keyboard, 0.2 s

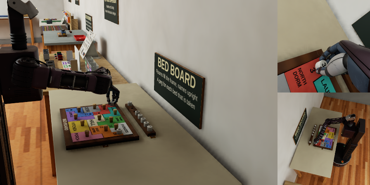R -157 596 1619, -8 100 -5, 65 9 75, 17, tips 12 28 106, 19 57 106, 1 58 106, -8 34 56, -18 33 50. Base. Camera 641, 0 32 95, 100 0 0

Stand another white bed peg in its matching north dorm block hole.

> x15 thumb 0 -4 1 index 1 2 1 middle 0 1 0
